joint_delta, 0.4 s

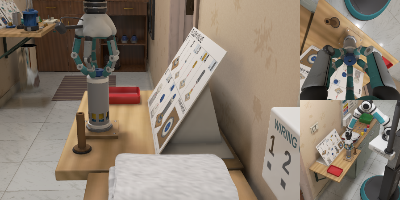R joints -26 40 118 0 22 -60, 461 193 921, 0 0 -100, 9 100 0, 41, tips 0 -29 146, 27 -9 147, 17 23 146, -17 23 147, -27 -9 146. Torso joints 823. Camera 758 -690 1157, -16 93 -33, 98 18 2

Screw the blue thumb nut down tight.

R500499501500496014499t500501500i500500501m500499500r501500500l500500500
